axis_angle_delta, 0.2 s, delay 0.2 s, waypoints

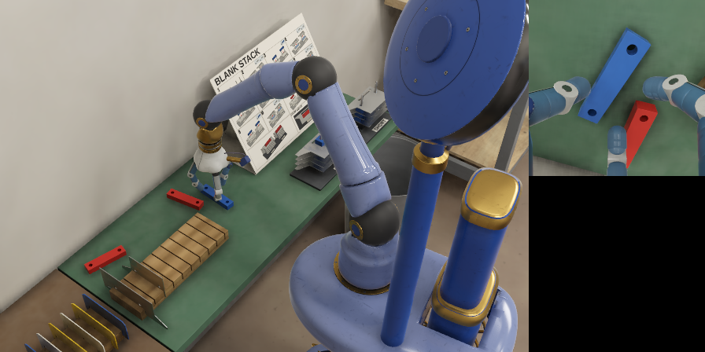R 529 -67 48, 1 1 -100, 23 97 1, 50, tips 0 -33 146, 29 17 146, -29 17 146. Base. Camera -226 1026 1379, 34 -63 -70, -88 -47 -1

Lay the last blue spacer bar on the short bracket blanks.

position: -0.1 -0.1 -2.6; rotation: 0.83 0.18 -0.53 0.5; gripper: 4.1; thumb: 0.0 0.5 0.0; index: -0.4 -0.2 0.0; middle: 0.4 -0.3 0.0
base: 0.0 0.0 0.0
